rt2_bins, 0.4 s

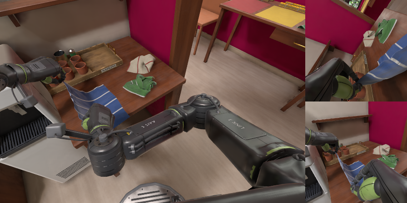R 363 175 127, 31 65 -70, 94 -30 14, 0, tips 16 40 124, 17 51 125, 6 45 63, -10 43 56, -22 42 51. L 559 293 142, 47 10 -87, -62 75 -25, 0, tips 17 -40 124, 17 -54 125, 7 -45 63, -10 -43 56, -22 -42 51. Base. Head -8 52. Camera 96 -8 534, 61 -9 -79, -14 -99 0

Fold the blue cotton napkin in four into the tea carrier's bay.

0 134 118 126 139 135 128 255 128 128 128 128 128 128 128 128 128 128 128 128 128 128 128 134 117 125 140 135 129 255 128 128 128 128 128 128 128 128 128 128 128 128 128 128 128 128 128 128 128 128
